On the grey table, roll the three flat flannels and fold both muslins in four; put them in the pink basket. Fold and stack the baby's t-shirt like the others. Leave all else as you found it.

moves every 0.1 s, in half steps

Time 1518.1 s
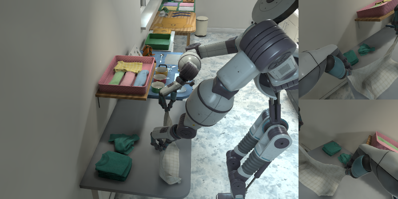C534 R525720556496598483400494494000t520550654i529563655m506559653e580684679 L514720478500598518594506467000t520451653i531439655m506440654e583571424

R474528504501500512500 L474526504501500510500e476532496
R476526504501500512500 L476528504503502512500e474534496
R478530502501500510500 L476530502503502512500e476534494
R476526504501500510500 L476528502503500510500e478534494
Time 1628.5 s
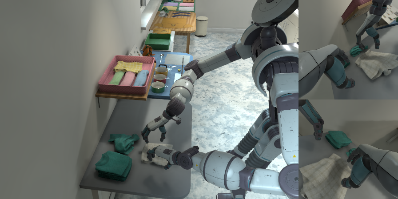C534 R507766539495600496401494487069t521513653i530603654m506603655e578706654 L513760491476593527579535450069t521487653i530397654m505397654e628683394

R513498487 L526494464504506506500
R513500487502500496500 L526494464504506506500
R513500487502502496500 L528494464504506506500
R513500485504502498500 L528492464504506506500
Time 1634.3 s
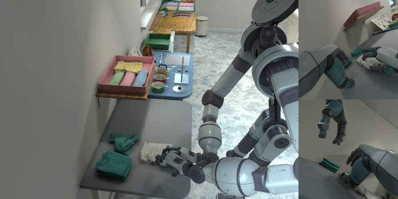C534 R524775509410542509458409504044t521526653i530591655m506591654e605741610 L522757479471589534573544447069t521487653i530397654m505397654e633661386

R490500503
R490500503
R490498501
R490498501
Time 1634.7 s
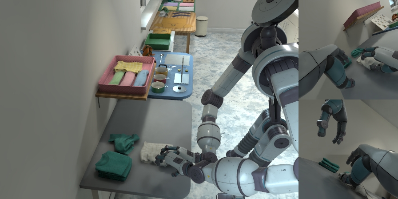C534 R521775509410542509458409505044t521526653i530591655m506591654e604740610 L522757479471589534573544447069t521487653i530397654m505397654e633661386

R490498503
R490496503e488494503
R492496503
R492494503
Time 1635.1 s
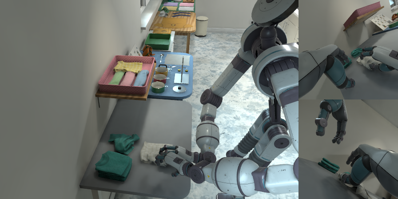C534 R520774509410542509458409505044t521526653i530591655m506591654e603740611 L522757479471589534573544447069t521487653i530397654m505397654e633661386

R494492502
R494490502
R496492504
R496492504
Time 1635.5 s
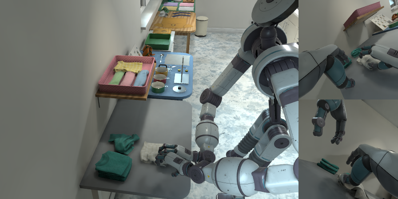C534 R519772510410542509458409505044t521526653i530591655m506591654e602739612 L522757479471589534573544447069t521487653i530397654m505397654e633661386

R496492504
hold
hold
hold
R502500500
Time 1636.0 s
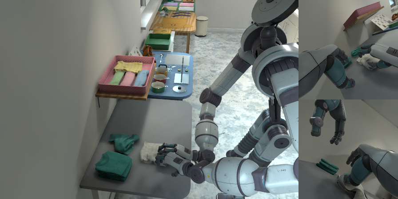C534 R518771511410542509458409505044t521526653i530591655m506591654e602739613 L522757479471589534573544447069t521487653i530397654m505397654e633661386

R504504500
R508508497
R510510495
R510510495
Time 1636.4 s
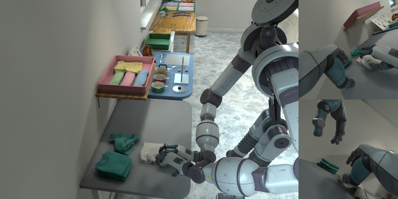C534 R520773510410542509458409505044t521526653i530591655m506591654e603740612 L522757479471589534573544447069t521487653i530397654m505397654e633661386

R512508497
R512506497
R512504497
R512504495
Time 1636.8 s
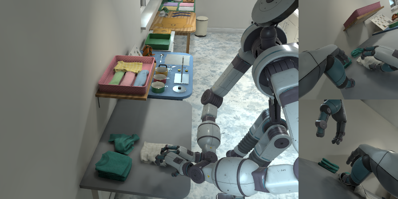C534 R522774509410542509458409504044t521526653i530591655m506591654e604740611 L522757479471589534573544447069t521487653i530397654m505397654e633661386

R514504495
R516502497
R516500499
R516500499
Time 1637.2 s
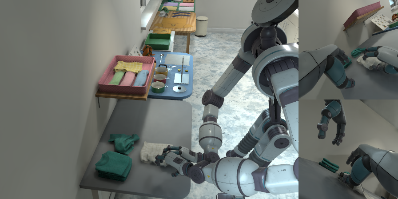C534 R525774509410542509458409505044t521526653i530591655m506591654e606741611 L522757479471589534573544447069t521487653i530397654m505397654e633661386

R516498497e500500500
R516496497
R514494499
R514496501
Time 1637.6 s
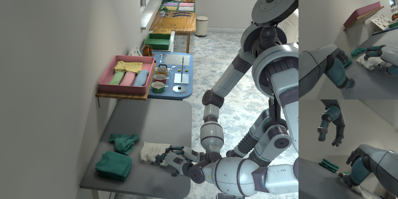C534 R529774508410542509458409504044t521526653i530591655m506591654e606741612 L522757479471589534573544447069t521487653i530397654m505397654e633661386

R512494501
R510490501
R510488501
R508488501
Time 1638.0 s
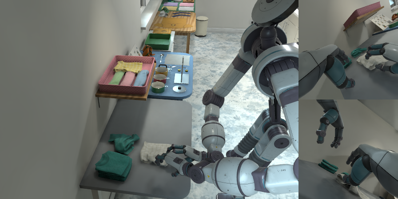C534 R531771509410542509458409505044t521526653i530591655m506591654e607742613 L522757479471589534573544447069t521487653i530397654m505397654e633661386

R508488501
R508488501
R508486501
R506488502
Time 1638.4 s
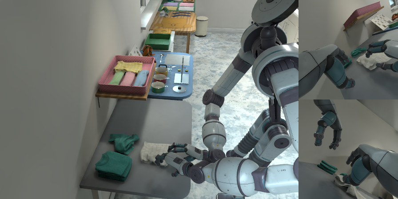C534 R532769509410542509458409505044t521526653i530591655m506591654e607742614 L522757479471589534573544447069t521487653i530397654m505397654e633661386

R504492500
R502498500
hold
hold
R498498502502496496500t500502500i500497500m500498500 L494500506500504500500t500494500i500504500m500504500
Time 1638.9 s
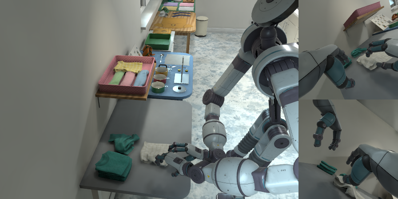C534 R533768509410542509458409505044t521526653i530591655m506591654e607742614 L522757479471589534573544447069t521487653i530397654m505397654e633661386

R498494502501492492500t501504500i500498500m500500501 L491500511498508498500t500493500i500506500m500505500
R496492506501490490500t501510499i500494499m500498500 L485498509496508498500m500505500
R496494506501490490500t500500501i500499500m500498500e486488529 L488500501496506498500t500496500i500505500m500505500
R498494504501492492500t500497500 L492500497498506498500t500497500i500505500m500505500
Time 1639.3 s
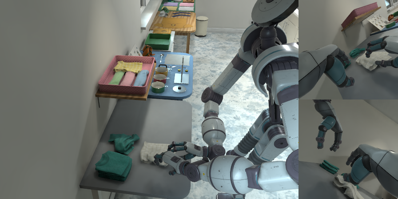C534 R532767510412547505453412501035t522532653i530586654m506589654e606740620 L520757480473590533571542443056t521480653i530403654m506403655e625657387

R498494502499492492500 L492498497498506498500t500496500i500503500m500502500
R498496502499492492500t500498500i500501500 L492500501498506498500t500501500i500500501
R496494504499492492500 L492500505498506498500t500501500i499500500m500501500
R498494504501492492500 L492498505498506498500t501491499i500507499m500504499
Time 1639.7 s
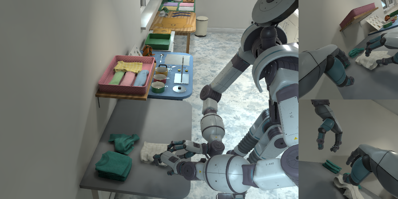C534 R532766510415552500448415498040t521528653i530588654m506588654e604739624 L518757480476591533569541440053t521479653i530406655m506405654e621654387

R498496504501492492500 L492498501498504498500t500500501i500501500m500501500
R498494502501492492500 L492498497496504498500t500501500
R496492502499490490500 L490500501496506498500
R496492504501488488500 L486498503498508498500t500501500
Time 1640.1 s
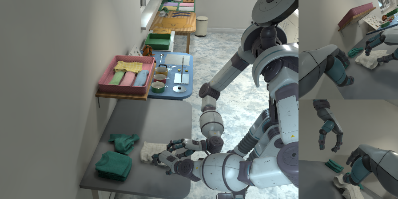C534 R532765510418557495443418494040t521527653i530588654m506588654e603737629 L516757480478592532567538436050t521477653i530407655m506407654e617652388

R494492506501488488500 L486502503498510496500
R494490506501486486500 L484500503496512496500
R495488508501482482500e475472548 L478500506494514496500
R493486509500478478500 L476500508494514494500
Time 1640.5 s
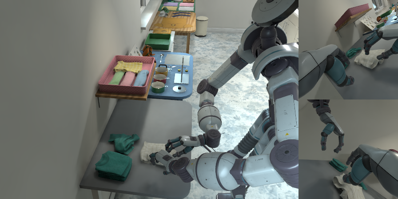C534 R531764511425566488436424487040t521527653i530588654m506588654e599733636 L513757481482593531562535430050t521478653i530407655m506407654e612651389

R491488509502476476500t500501500 L475500510492516495500t500499500i500501500
R490490505504476478500t500503500i500497500m500497500 L477502512492516495500t500496500i500505500m500504500
R490492503507476481500t501508499i500496500m500498500 L479502515492516497500t500495500i500506500m500505500
R488496501509474483500t500501500i500499500m500499500e458450537 L479504517494516496500t500495500i500506500m500505500
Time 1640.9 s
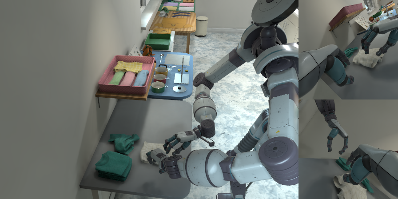C534 R530763512439576480428435473034t522531653i530586654m506586654e593726646 L509757483488595528555529422043t521474653i530411655m506410654e604651392

R486496501511474483500t500503500i500498500m500499500e452442535 L479502517494518498500t500496500m500505500
R486498499511474483500t499498500i499500500e450440530 L479502519492518499500t500500499m500501500
R488500499511474481500i499500500 L481504521492516499500t500493499i500506499m500502500
R488500499511474483500i500501500 L482504523492516497500t500499500i500501500
